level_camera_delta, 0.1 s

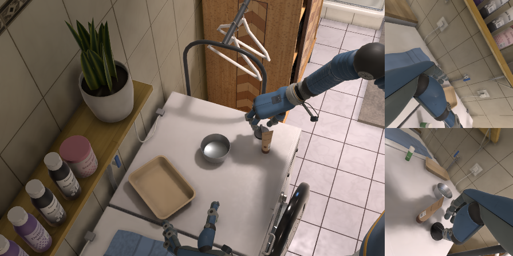R 204 1641 1167, -11 97 20, -99 -10 -9, 33, tips 26 46 198, 42 104 200, 11 104 200, -18 64 106. L -98 1418 633, -10 21 97, 90 -41 18, 154, tips 26 17 196, 37 -167 199, 7 -168 200, -22 -169 194. Camera 1728, -5 82 57, 100 7 0

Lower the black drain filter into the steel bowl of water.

R500507501500500500496t500504500i500497500m500496500r500500500 L500500500
